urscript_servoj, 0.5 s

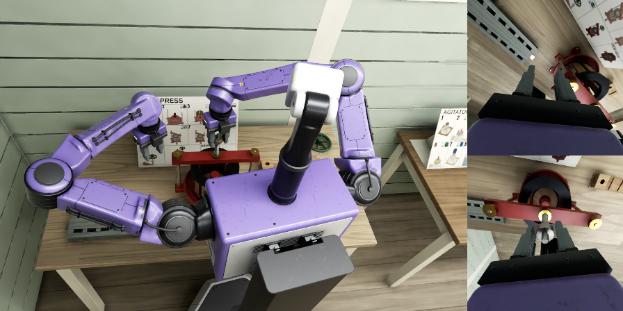R joints 133 6 65 98 109 83 42, 399 55 340, 0 0 -100, 16 -99 0, 41. L joints 135 66 50 122 -43 -100 -74, 420 270 300, 0 0 -100, 44 -90 0, 41. Torso joints 800. Base. Camera -317 287 1198, 58 -24 -78, -27 -96 9
servoj([2.3193, 0.0985, 1.1294, 1.7082, 1.8995, 1.4477, 0.7261]) # right
rq_move(144) # right
servoj([2.3581, 1.1561, 0.8722, 2.1317, -0.7557, -1.7540, -1.2920]) # left
rq_move(144) # left
set_torso([0.800])
set_base([0.000, 0.000, 0.0000])

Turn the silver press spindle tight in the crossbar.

servoj([2.2459, 0.1303, 1.1949, 1.7093, 1.7910, 1.5108, -0.4625]) # right
servoj([2.3576, 1.1565, 0.8719, 2.1320, -0.7565, -1.7534, -1.2922]) # left
